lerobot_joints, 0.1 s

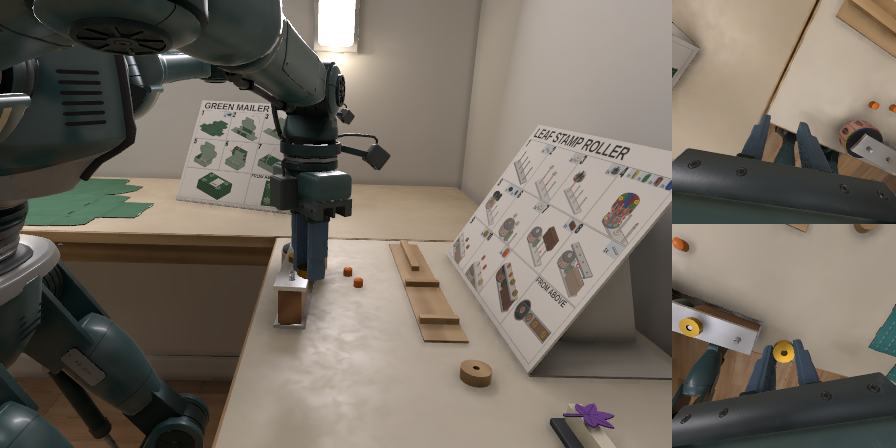R joints 103 35 -108 112 -84 77 -135, 406 -118 111, 0 -1 -100, 50 -87 1, 25. L joints 107 69 -109 116 -86 84 -122, 400 310 130, 1 -1 -100, 21 -98 1, 36. Torso joints 337. Base. Camera 410 -676 328, 5 96 -28, 100 -4 3
{"right_j1.pos": 103.5, "right_j2.pos": 35.4, "right_j3.pos": -108.2, "right_j4.pos": 112.3, "right_j5.pos": -83.9, "right_j6.pos": 76.8, "right_j7.pos": -135.5, "right_grip.pos": 23, "left_j1.pos": 106.9, "left_j2.pos": 68.8, "left_j3.pos": -108.7, "left_j4.pos": 115.6, "left_j5.pos": -85.7, "left_j6.pos": 84.2, "left_j7.pos": -122.1, "left_grip.pos": 33, "t1.pos": 336.7, "forward.pos": 0.0, "left.pos": 0.0, "turn_left.pos": 0.0}

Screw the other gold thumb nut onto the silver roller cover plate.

{"right_j1.pos": 102.5, "right_j2.pos": 28.0, "right_j3.pos": -106.2, "right_j4.pos": 110.7, "right_j5.pos": -83.5, "right_j6.pos": 76.8, "right_j7.pos": -150.5, "right_grip.pos": 0, "left_j1.pos": 106.9, "left_j2.pos": 68.8, "left_j3.pos": -108.7, "left_j4.pos": 115.6, "left_j5.pos": -85.6, "left_j6.pos": 84.2, "left_j7.pos": -122.1, "left_grip.pos": 33, "t1.pos": 336.7, "forward.pos": -0.2, "left.pos": -0.1, "turn_left.pos": 0.0}
